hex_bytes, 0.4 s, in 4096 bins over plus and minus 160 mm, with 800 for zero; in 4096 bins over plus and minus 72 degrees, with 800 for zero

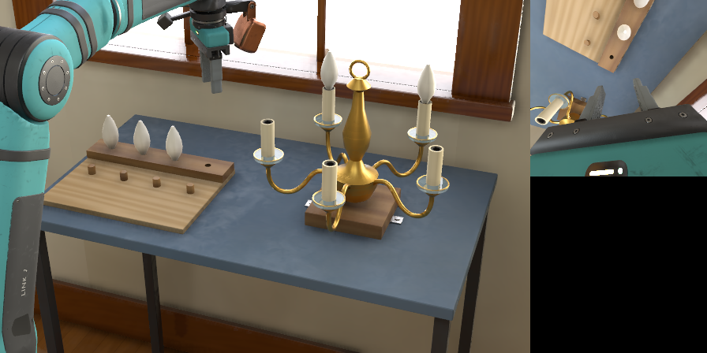R -116 704 1634, 1 100 0, -35 0 94, 51. Base. Camera 912, -1 49 87, 100 1 0

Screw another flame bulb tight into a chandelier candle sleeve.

A99963A517FD7FC69E8A1800800800
